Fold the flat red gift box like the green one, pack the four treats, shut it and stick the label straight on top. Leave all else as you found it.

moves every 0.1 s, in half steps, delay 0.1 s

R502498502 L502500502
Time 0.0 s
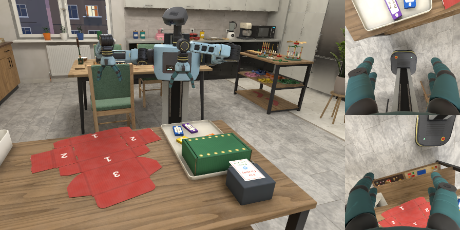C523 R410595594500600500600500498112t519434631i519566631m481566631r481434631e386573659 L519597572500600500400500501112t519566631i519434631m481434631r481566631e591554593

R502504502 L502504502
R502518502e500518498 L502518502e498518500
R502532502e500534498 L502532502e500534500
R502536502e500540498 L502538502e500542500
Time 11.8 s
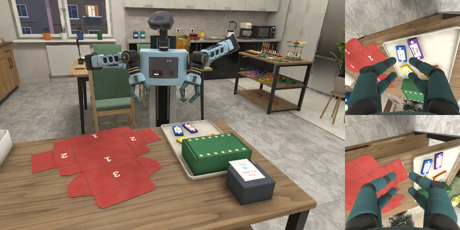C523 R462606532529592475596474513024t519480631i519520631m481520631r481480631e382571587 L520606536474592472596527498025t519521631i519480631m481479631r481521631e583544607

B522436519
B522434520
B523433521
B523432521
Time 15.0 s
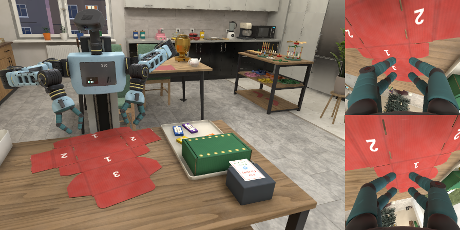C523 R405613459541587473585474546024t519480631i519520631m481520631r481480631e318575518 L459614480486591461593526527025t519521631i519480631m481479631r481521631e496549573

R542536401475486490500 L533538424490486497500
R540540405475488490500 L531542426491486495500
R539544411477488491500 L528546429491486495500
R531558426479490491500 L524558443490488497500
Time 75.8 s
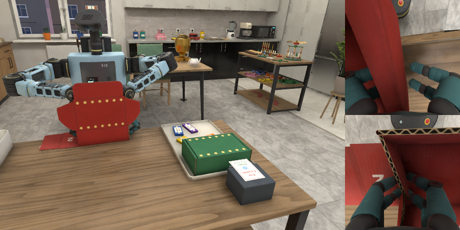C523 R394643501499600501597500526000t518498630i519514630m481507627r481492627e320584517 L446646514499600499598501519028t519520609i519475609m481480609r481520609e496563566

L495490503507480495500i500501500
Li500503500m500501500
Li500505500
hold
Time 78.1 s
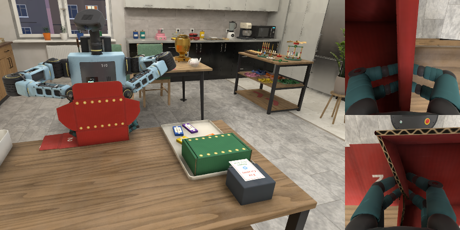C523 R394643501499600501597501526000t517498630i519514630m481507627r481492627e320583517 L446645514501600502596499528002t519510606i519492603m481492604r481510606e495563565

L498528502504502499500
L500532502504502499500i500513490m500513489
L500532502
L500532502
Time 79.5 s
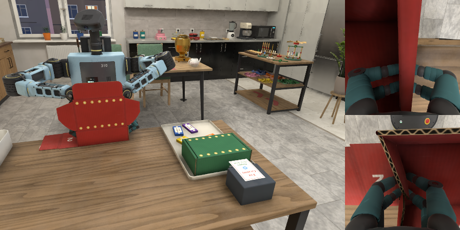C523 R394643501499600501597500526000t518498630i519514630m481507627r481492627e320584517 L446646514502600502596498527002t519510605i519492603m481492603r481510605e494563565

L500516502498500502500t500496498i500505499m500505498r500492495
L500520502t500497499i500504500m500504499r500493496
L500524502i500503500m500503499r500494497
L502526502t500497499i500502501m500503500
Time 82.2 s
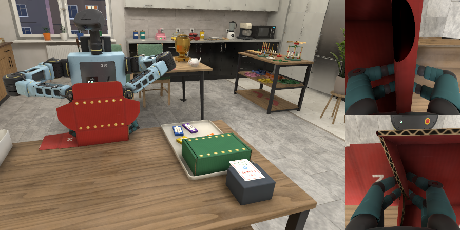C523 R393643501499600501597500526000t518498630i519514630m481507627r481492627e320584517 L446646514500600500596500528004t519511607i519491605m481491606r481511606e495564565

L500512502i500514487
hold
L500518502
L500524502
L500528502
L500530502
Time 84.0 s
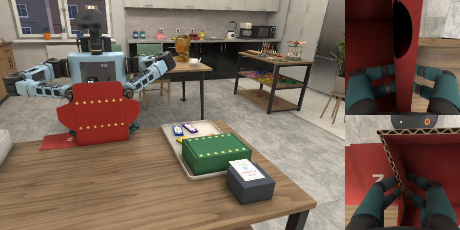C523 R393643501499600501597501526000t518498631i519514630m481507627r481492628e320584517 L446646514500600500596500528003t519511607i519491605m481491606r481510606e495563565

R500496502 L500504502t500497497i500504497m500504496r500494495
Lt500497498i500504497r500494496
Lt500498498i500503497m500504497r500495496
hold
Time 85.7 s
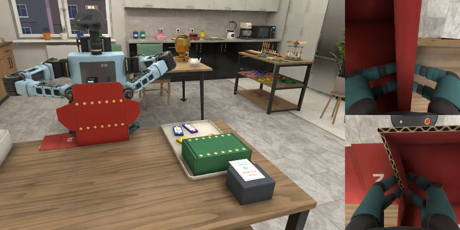C523 R394642501499600501597500526000t517497631i519514630m481507627r481492628e319583517 L446646514500600500596500528012t519514608i519486607m481486607r481514608e495563565

Lt500501500r500500501
Lt500498497i500505497m500505497r500496496
Lt500495495i500510493m500510493r500491493
L500502502t500492495i500512492m500512492r500488491
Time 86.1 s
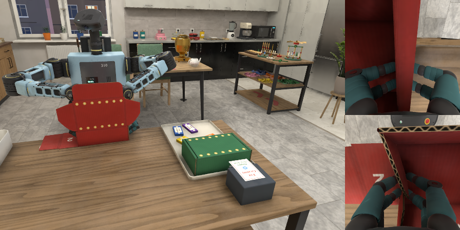C523 R394642501499600501597500526000t517497632i519514630m481507627r481492628e319583517 L447646514500600501596500528010t519512608i519486608m481486608r481512608e495563565

L500502502t500494496i500509495m500509495
L500502502t500494497i500507497
L500508502
L500514502
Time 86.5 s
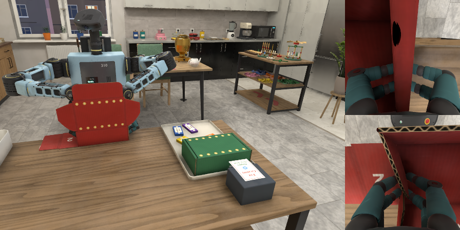C523 R394642501499600501597500526000t517497632i519514630m481507627r481492628e319583517 L447646514500600501596500528004t519510607i519490606m481490606r481510607e495563565

L500520502
L500524502r500490493
L500526502i500508495m500508495
L500530502
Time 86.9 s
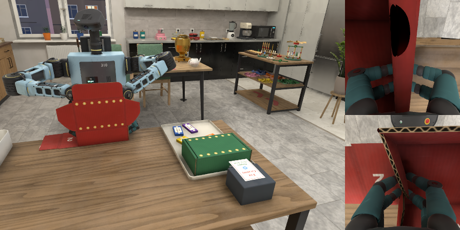C523 R393642501499600500597500526000t517497632i519514630m481507627r481492628e320583517 L447647514500600500596500527003t519509607i519490606m481490606r481509607e495563565

L500530502
L500532502
hold
L500532502
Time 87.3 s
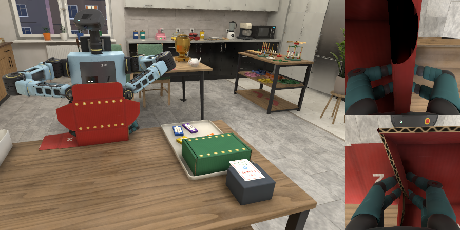C523 R393642501499600500597500526000t517497632i519514630m481507627r481492628e320583517 L447647514500600500596500527003t519509606i519490605m481490606r481509607e495564565

hold
hold
hold
hold
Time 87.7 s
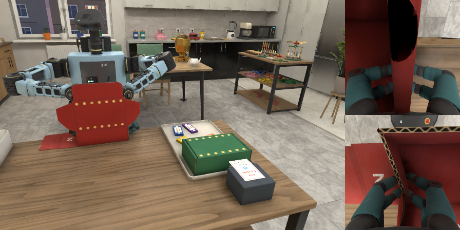C523 R393642501499600500597500526000t517497632i519514630m481507627r481492628e320583517 L447647514500600500596500527003t519509606i519490605m481490606r481509606e495564565

L500534502t500496499i500505498m500506497r500493496
Lt500497499i500504498m500504498r500494497
Lt500498500i500502499m500503499r500496498
L500536502i500502500m500502500r500496499
Lt500499501i500501500r500497499
R500502498 L500502498500500500500m500501500
hold
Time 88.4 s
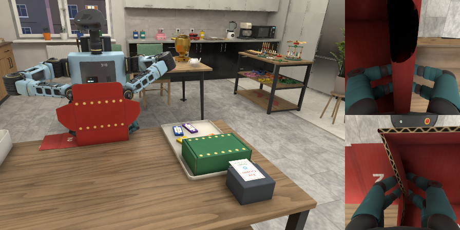C523 R393642501499600500597500526000t517497632i519514630m481507627r481492628e320583517 L447647514500600500596500527004t519510607i519489606m481490606r481510606e495564565

hold
hold
hold
hold
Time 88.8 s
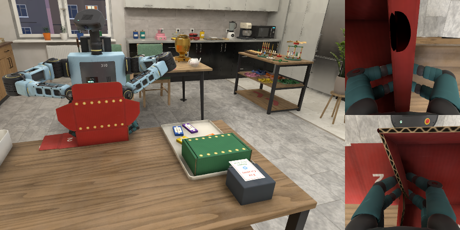C523 R393642501499600501597500526000t517497632i519514630m481507627r481492627e319583517 L447646513500600500596500527005t519511608i519489606m481489607r481510607e496564565

Lt500495496i500507495m500507495r500491494
L500504502t500490492i500514489m500514488r500485487
L500502500503498494500t500487489i500518484m500518483r500481482
L502502500506498487500
L502502502506500483500m500517484r500482483
L500502502505500480500
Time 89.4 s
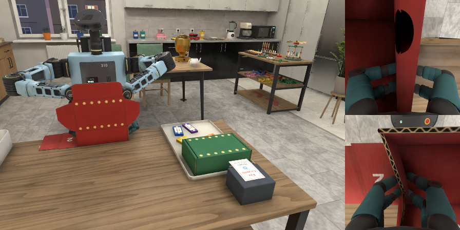C523 R393642501499600501597500526000t517497632i519514630m481507627r481492627e319583517 L447647513505600502596494527002t519509607i519490606m481490606r481509607e493563564

L500506502t500489490
L500512502503500490500
L502516502
L502520502
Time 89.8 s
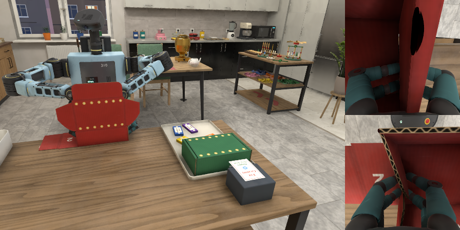C523 R393642501499600501597500526000t517497632i519514630m481507627r481492628e319583517 L447647513511599503596489527002t519509607i519491605m481490605r481509607e491563562

L502524502
R502500500 L502526502
L502528502
L502530502i500516487m500516486
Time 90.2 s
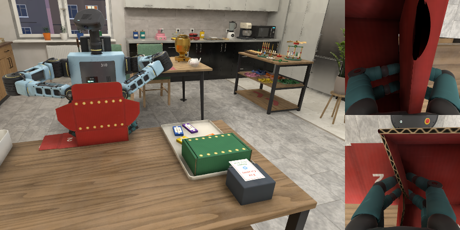C523 R393642501499600500597500526000t517497632i519514630m481507627r481492628e320583517 L447647513511599503595488527002t519509607i519491605m481491605r481509607e491563561

hold
hold
Lt500490493i500513491m500513490r500485487
L502530502t500493495i500509494m500510494r500488491
L502536502t500495497i500506497m500506497r500492494
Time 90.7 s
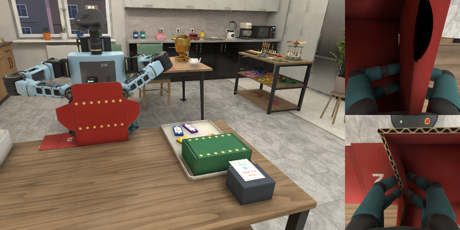C523 R393642501499600500597500526000t517497632i519514630m481507627r481492628e320583517 L447647513511599503596488527002t519510606i519491604m481491605r481509607e491563561

L501540504t500496498i500504499m500504498r500493496
Lt500497499i500502500m500503499r500494497
L502502498500500500500m500502500r500495498
R502502498
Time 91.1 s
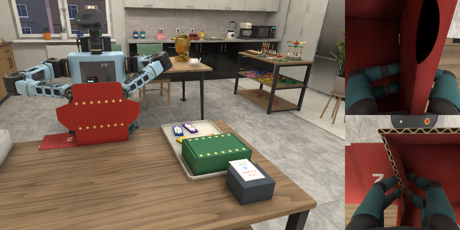C523 R393642501499600500597500526000t517497632i519514630m481507627r481492628e320583517 L447647513512599503595488527004t519511607i519491605m481490605r481510606e490563561

hold
Lm500504499r500494497
hold
L500508500t500497499i500502500m500503499r500495498
L500518500t500498499i500501500m500502499r500496498
L500528502
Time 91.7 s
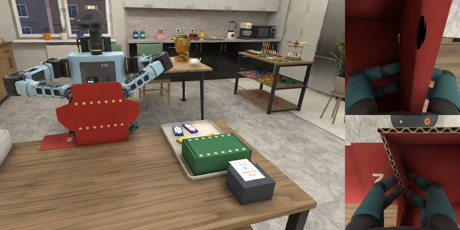C523 R393642501499600501597500526000t517497632i519514630m481507627r481492628e320583517 L447647513512599502596488527005t519511608i519490606m481490606r481510607e491563561

L500536502m500501500r500497498
L500540502i500500501r500497499
L502540502t500498500m500500501
L504534501
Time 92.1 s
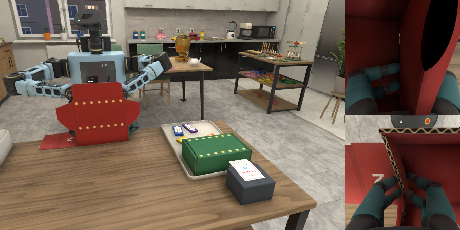C523 R393642501500600500597500526000t517498632i519514630m481507627r481492627e320583517 L447648513513599502595487527006t519512608i519490606m481490606r481512608e490564560

L504520503
L504512503
L504510503
Li500499501
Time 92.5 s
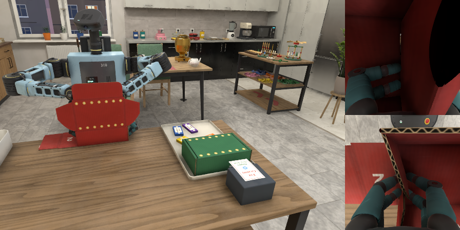C523 R393642501499600501597500526000t517498632i519514630m481507627r481492627e320583517 L447649513514599503595486527006t519513609i519490606m481490606r481512608e489564560

Lm500500501
Lr500496498
hold
L502510502t500498499r500497499
L502508500500500502500t500499500r500499500
L500504500500500500500t500501500i500499500m500499500r500501500
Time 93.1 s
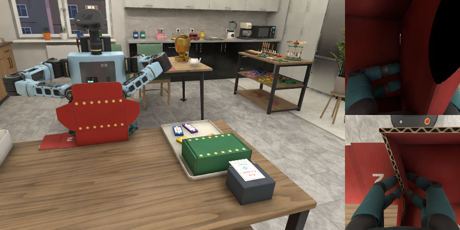C523 R393642501499600501597500526000t517498632i519514630m481507627r481492627e320583517 L447648513514599503595485527006t519512609i519490606m481490606r481512609e490564560

L500500500t500504500i500496500m500496500r500503500
L498494502t500506499i500494500m500494500r500506499
L498490502t500506500i500493502m500493502r500506500
L498486502t500503500
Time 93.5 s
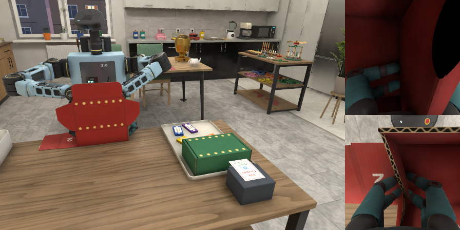C523 R394642501499600501597500526000t517498632i519514630m481507627r481492627e320583517 L447648512515599503595485527013t519516609i519487606m481487606r481515609e489564560

Li500496502m500496502
Li500498502r500502500
hold
Li500499501
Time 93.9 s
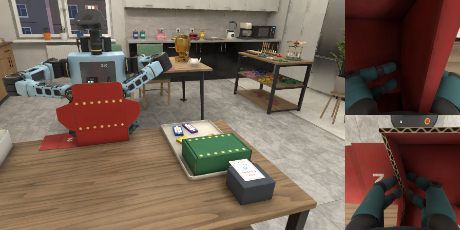C523 R394642501499600501597500526000t517498632i519514630m481507627r481492627e320583517 L446646512514599503595486527022t519519609i519481609m481481609r481521609e490563561

Lr500500501
hold
Lr500499500
Le494494497
L499500504r500499500
Lr500499500
Lr500499500
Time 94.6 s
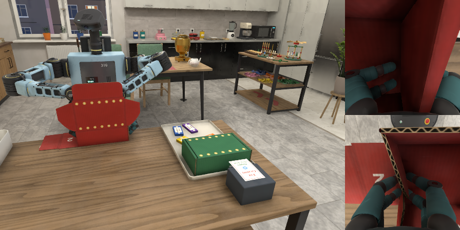C523 R394642501499600501597500526000t517498632i519514630m481507627r481492627e320583517 L446647513514599503595486527022t519519609i519481609m481481609r481520609e489562561

Lr500499500
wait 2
L499498504499506508500
L503498508497516520500
L505500511498526526500
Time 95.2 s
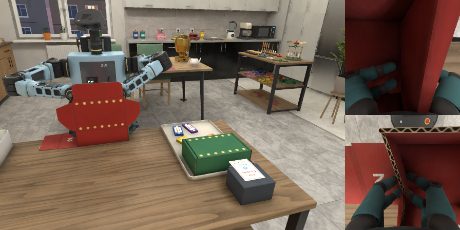C523 R394642501499600501597500526000t517498632i519514630m481507627r481492627e320583517 L446646513512599502596488525022t519519609i519481609m481481609r481519609e490562561

L505504509499532522500
L501512506500528512500
L499516504
L500522502
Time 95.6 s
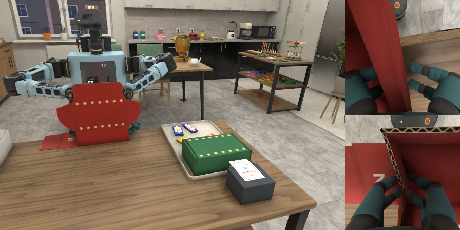C523 R394642501499600501597500526000t517498632i519514630m481507627r481492627e320583517 L446647514500600501600500508022t519519609i519481609m481481609r481519609e496565565

L502528502
L502532502500500500500
L504534503
L504534503
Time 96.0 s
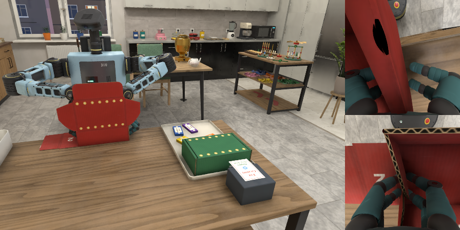C523 R393642501500600500597500526000t517498632i519514630m481507627r481492627e320583517 L446647514500600500600500507022t519519609i519481609m481481609r481519609e496565565

Lr500501500
hold
R502502498 L502502498
hold
Lr500499500
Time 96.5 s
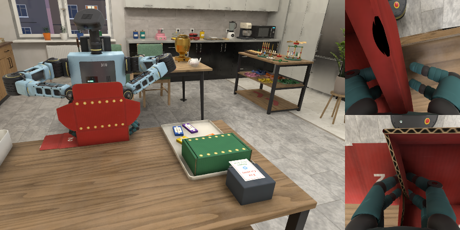C523 R393642501499600501597500526000t517498632i519514630m481507627r481492627e320583517 L446647514500600501600500507022t519519609i519481609m481481609r481520609e496566565

hold
hold
R500496500i500498499m500496498r500504498 L502498500500488500500t500507501i500493501m500493502r500507501
R500490500t500501500i500499500m500499500r500501500 L504490499500478500500t500518511i500480513m500480513r500523513
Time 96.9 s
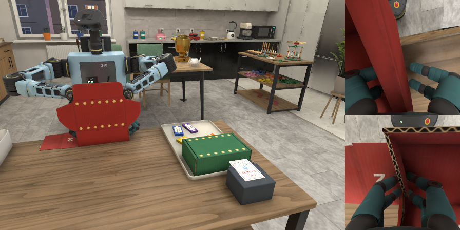C523 R394642501499600501597501526000t517498632i519514630m481507627r481492627e320583517 L446647513500600500600500507022t519519609i519481609m481481609r481519609e496566565

R500484500t500498500i500502500m500502500r500498500 L506484499500470500500t500524520i500477521m500477521r500525521
R499476504t500496500i500504500m500504500r500496500 L504478499500470500500t500520519r500518518
R495456505t500491500i500507500m500507501r500493501 L502478502500478500500i500488512m500487512r500511510
R492434503t501480499i500513500m500516502r500483502 L500482500i500487507m500487507r500504504
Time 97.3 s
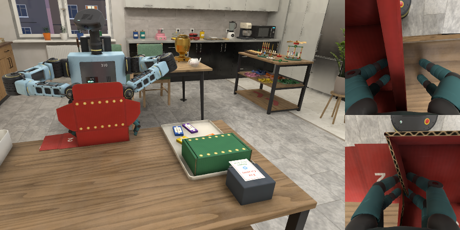C523 R394640501499600501597500526003t517496632i519515630m481509627r481490628e320582517 L447644513499600500598501521062t519542627i519464626m481464626r481542627e497564566

R488420500498500498500t501483499i500509501m500513503r500484503 L500480500i500490504
R488418502t501489499i500502500m500507502r500490502 L500478502i500496501m500497501
R490442503m500502502r500498502 L499484504i500501499m500501499
Ri500498500m500501501r500502500
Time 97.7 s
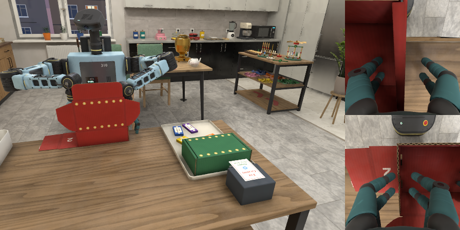C523 R392627501500600500597500526031t518478631i519525631m481522630r481475630e317578518 L447641513500600500596500526078t519546631i519451632m481451632r481546631e497563567

Rr500503500 L500498500
Rr500502500 Lm500501500
hold
hold
